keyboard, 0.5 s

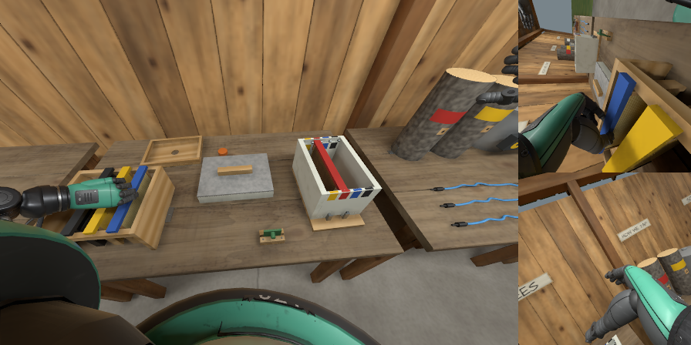R 390 103 297, -61 20 76, 69 -34 64, 96, tips 15 -12 123, 21 106 124, 4 106 125, -13 107 122, -28 104 102. L -401 440 301, -6 73 68, -100 -1 -7, 9, tips 15 -29 124, 15 -64 125, 7 -43 72, -10 -41 64, -21 -39 57. Base. Head 10 47. Camera 586, 0 75 66, 100 0 0

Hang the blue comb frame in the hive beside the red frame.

L> r17 x9 middle 0 0 -5 ring 0 0 -4 little 1 -1 -2
